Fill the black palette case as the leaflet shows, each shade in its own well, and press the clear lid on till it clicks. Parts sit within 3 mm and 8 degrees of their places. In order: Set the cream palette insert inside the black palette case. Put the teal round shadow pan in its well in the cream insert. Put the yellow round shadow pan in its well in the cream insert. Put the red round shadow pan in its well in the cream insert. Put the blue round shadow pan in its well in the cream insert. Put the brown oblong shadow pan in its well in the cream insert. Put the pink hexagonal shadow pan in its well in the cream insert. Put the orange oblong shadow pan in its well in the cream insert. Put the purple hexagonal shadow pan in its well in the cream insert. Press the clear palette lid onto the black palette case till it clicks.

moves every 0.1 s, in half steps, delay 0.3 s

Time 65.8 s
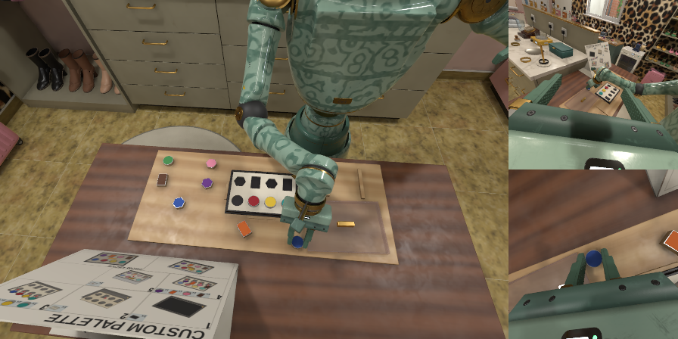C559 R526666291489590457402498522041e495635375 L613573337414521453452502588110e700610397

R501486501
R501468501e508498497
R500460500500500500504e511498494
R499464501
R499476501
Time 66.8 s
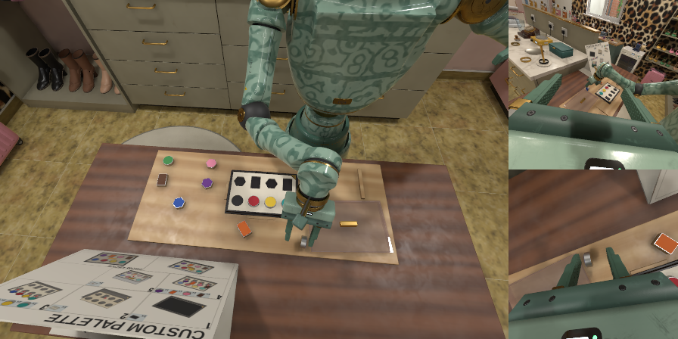C559 R526659291488590458403498522047e497635373 L613573336414521453452502588110e700610397

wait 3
R506508503
R507518504
R502518504
R494514503
R490506504
R487500505
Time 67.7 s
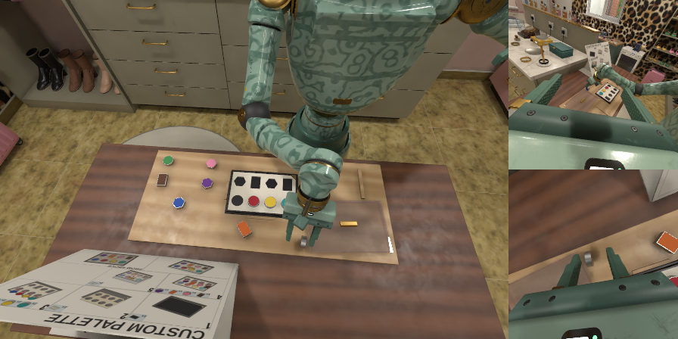C559 R527661292488590458403497522047e498635373 L613573336414521453452502588110e700610397

R485496505
R485496505
R486498503
R489496503
R501486501
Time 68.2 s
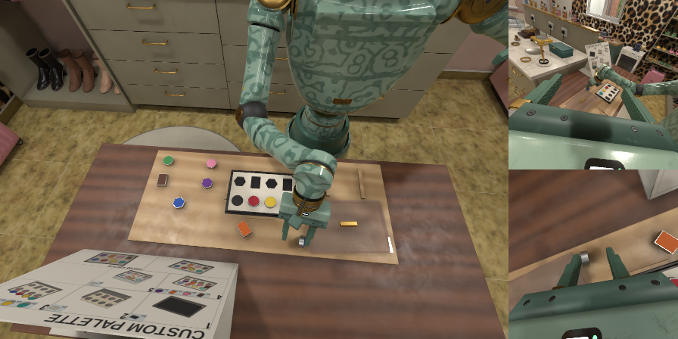C559 R524663293488590458403498522047e495636375 L613573336414521453452502588110e700610397

R513478498
R513482498
hold
hold
hold
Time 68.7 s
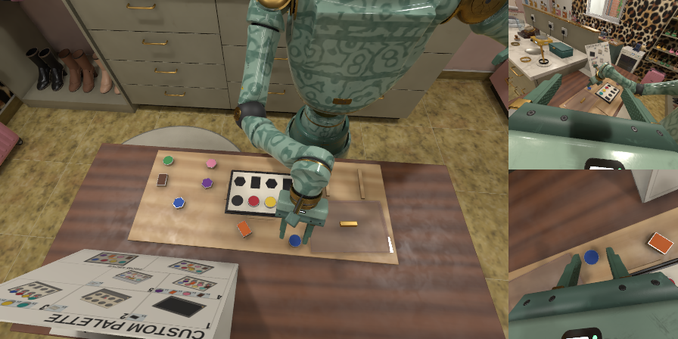C559 R523660293488590458403498522047e495636375 L613573336414521453452502588110e700610397

hold
R503514497499502499500
R504528496
R503534497500502500500
R503530500
R501520501
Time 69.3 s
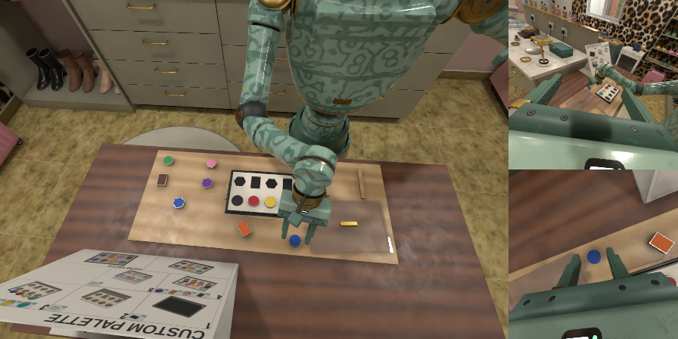C559 R524660292488590458403498523047e496636374 L613573336414521453452502588110e700610397

R499510501
R499504501
hold
hold
R499500501500500500460
